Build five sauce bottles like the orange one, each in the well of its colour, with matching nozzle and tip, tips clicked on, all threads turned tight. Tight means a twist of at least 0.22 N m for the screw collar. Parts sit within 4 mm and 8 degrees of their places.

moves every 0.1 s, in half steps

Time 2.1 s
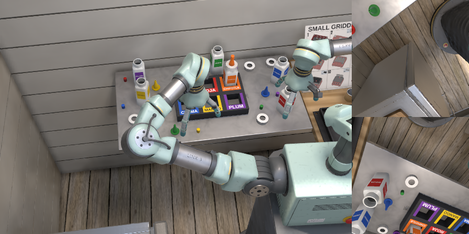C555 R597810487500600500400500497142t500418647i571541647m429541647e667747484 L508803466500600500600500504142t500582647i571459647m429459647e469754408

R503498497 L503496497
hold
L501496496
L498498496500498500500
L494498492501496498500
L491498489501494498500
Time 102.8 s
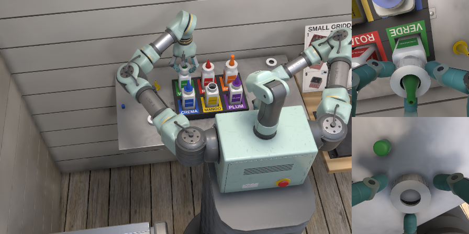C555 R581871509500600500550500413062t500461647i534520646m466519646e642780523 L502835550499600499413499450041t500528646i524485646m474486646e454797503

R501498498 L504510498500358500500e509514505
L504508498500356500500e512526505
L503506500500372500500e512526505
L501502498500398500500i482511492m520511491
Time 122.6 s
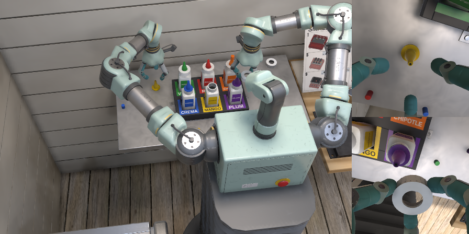C555 R559819525501600500599499488042t500473646i527516646m475515646e628744514 L470852556500600500580500440057t500536646i532481646m468482647e442777492

R448484537502470501500 L501542498
R466502524502480501500 L504520495
R484510513502488501500 L505506497
R496510505
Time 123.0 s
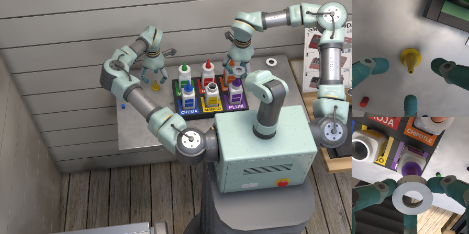C555 R553819530500600500600500500042t500473646i527516646m475515646e620744516 L470857556500600500581500441057t500536646i532481646m468482647e442781492

hold
hold
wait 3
R503498497
R505498497 L504496498
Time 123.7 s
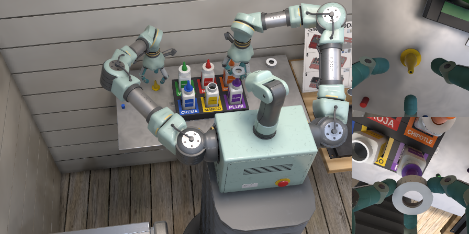C555 R553820530500600500600500500042t500473646i527516646m475515646e620745516 L470857556500600500581500441057t500536646i532481646m468482647e442781492

hold
hold
R503498497
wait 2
R501510498500474500500 L503500497t500496501i496503501m505502500
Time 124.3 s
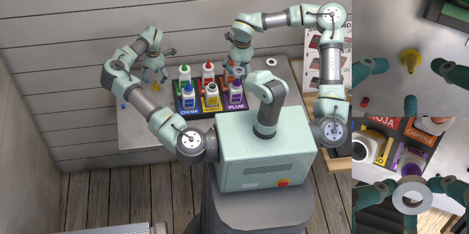C555 R553820530500600500600500500042t500473646i527516646m475515646e620745516 L470857556500600500581500441057t500536646i532481646m468482647e442781493

R500522497500448500500 L503504497t500489501i490506501m510505500
R500540497500422500500 L501514496t500499500i498501500m503501500
R501550496500406500500 L500524497500498500500t500493498i490506497m510506497
R503556497500398500500 L500536497t500498499i498501499m502501499
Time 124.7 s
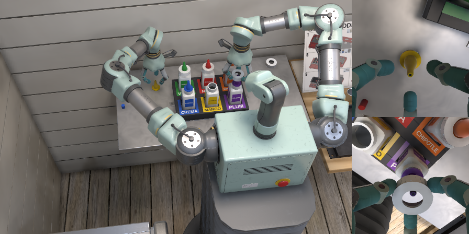C555 R553826530500600500593500537042t500473646i527516646m475515646e620749518 L470859556500600500581500441044t500531646i526485646m475485646e442782493

R504550495502392501500 L501544498t500491498i490506497m509505497
R504540498502380501500 L503544497t500499501i499500501m500500501
R505528497500368500500 L503540497t500498499i497502499m503502499
R505520497500358500500 L503526497t500493497i490506496m510506496
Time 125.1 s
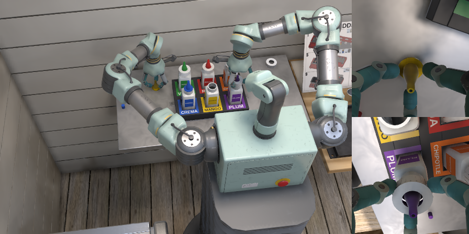C555 R553834529500600500548500588042t500473646i527516646m475515646e620753520 L470867556500600500581500442032t500525646i520488646m480488645e442787493

R504514498500354500500 L503514497t500499500i498501500m501501500
R506512500500352500500 Lt500495499i493504498m506504498
R504512501500356500500 Lt500504502i507496503m493496503
R504512501499378502500 Lt500504502m494496503
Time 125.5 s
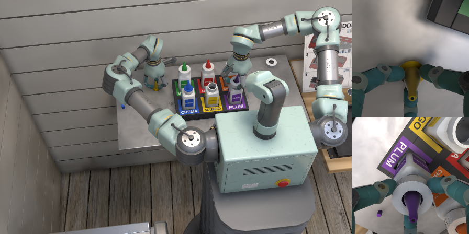C555 R553835529500600501465499594041t500473646i527516646m476514645e620754520 L470869555500600500581500442021t500521645i515491644m485491644e442788494

R504512501499408502500i481488492m518490493
R503510500497444500500 Lt500502501
L501498498
hold
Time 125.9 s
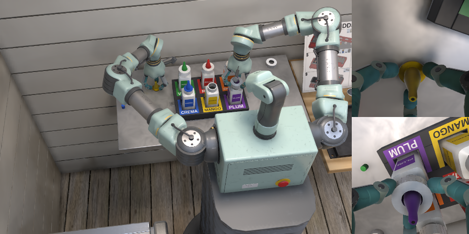C555 R553836530499600500430500572041t500473646i526516646m475513645e620754521 L470869555500600500581500442034t500525647i521488646m478487647e443788494

R503506497500498500500
Ri482487492m519492493
hold
hold
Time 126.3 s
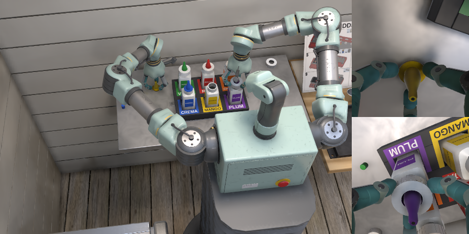C555 R553836530499600501429499571041t500473646i526516646m475513645e620754520 L470869555500600500581500442034t500526647i521488646m478487647e443788494

R503508497497536500500t500523489i473482485m527487487e495504503
R503510497497574500500t500527486i468479480m532484482
R501510496497612500500i467480480
R502510494497632500500t500528486m529482484
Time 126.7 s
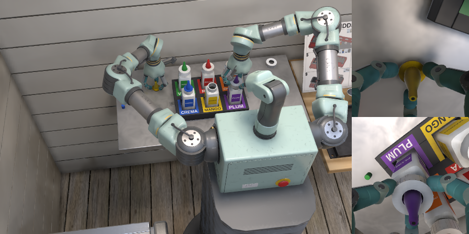C555 R553837530500600500456500590040t500474646i528514645m477515645e619754521 L470869555500600500581500442034t500526647i521488646m478487647e443788494

R501504496500644500500t500527487i466482480m529481483
R501504496500648500500
R500504497500650500500t500526487i466480479m530480481
R500504497500650500500
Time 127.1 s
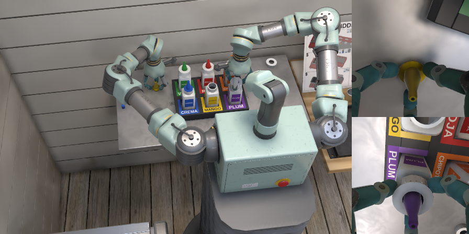C555 R553837529499600500537500593040t500474645i527515645m476515645e619755521 L470869555500600500581500442034t500526647i521488646m478487647e443788494

R501504498500650500500
R501504498500648500500
R500504500500648500500
R502504501500650500500e492508504
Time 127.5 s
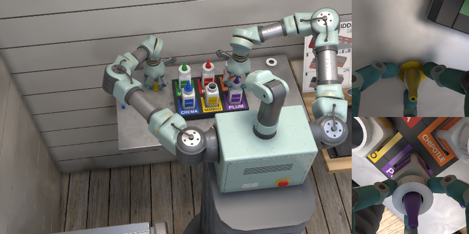C555 R552837529499600501595500533040t500474645i527515645m476515645e619756521 L470869555500600500581500442034t500526647i521488646m478487647e443788494

R502504501498650499500
R503504500498650499500
R503504500498650499500
R503504500500650500500
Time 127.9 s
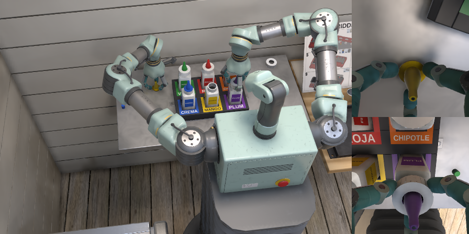C555 R552837530500600501586500449040t500474645i527515645m476515645e619757522 L470869555500600500581500442034t500526647i521488646m478487647e443788494

R506504500500650500500
R506504500500648500500
R506504500500648500500
R504504498499650502500
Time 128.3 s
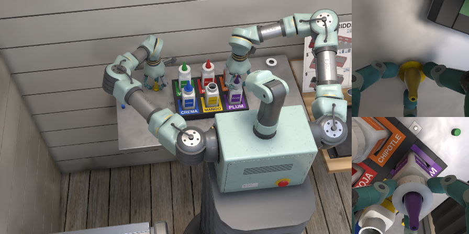C555 R552837530501600501518501402040t500474645i527515645m476515645e619758522 L470869556500600500581500442034t500526647i521488646m478487647e443788494

R505504497499650502500
R505504497499650502500
R505504497499650502500e502514504
R507504495499650502500
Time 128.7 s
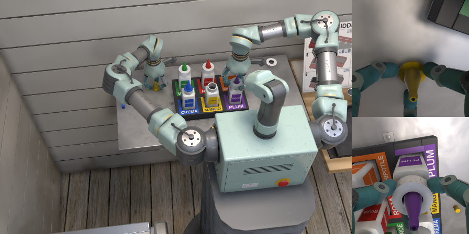C555 R553837531500600500437500422040t500474645i527515645m476514645e621760523 L470869556500600500581500442034t500526647i521488646m478487647e442788494

R505504494500650500500
R505504494500646500500
R504504495499624502500
R504504495499598502500
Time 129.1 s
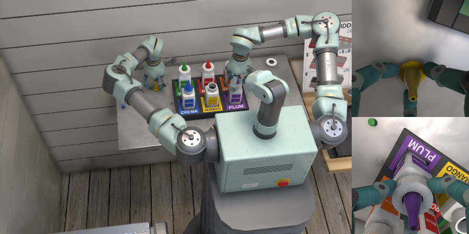C555 R553837530500600500400500493040t500474645i526515645m476514645e622762523 L470869555500600500581500442034t500526647i521488646m478487647e442788494

R503502497499562502500
hold
hold
hold
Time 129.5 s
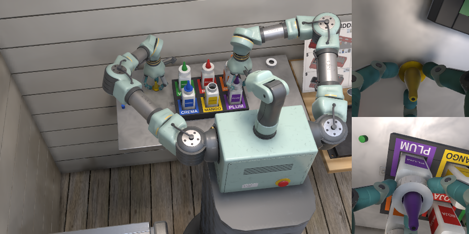C555 R553837530500600499402500520040t500474645i526515645m476514645e622763524 L470869556500600500581500442034t500526647i521488646m478487647e442788494

hold
R503498497
R501498498500500500500
hold
hold
R503498497
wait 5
